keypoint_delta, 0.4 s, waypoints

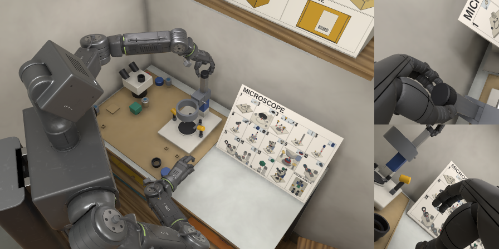R -5 1191 739, 44 75 50, 43 -66 61, 55, tips 13 6 104, 20 73 105, 5 73 106, -8 34 55, -18 32 50. L 62 1005 1067, 0 100 1, -95 1 -33, 31, tips 18 -19 105, 20 -65 106, 4 -61 105, -8 -36 47, -18 -35 43. Base. Camera 1278, 0 78 62, 100 0 0

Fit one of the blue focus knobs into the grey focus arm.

R502498492498503497502497503t500500500i499499500m500500500l500501499 L500496500487500496513500504t495508500i500497500m501493500r500501507l501501506 B500500500
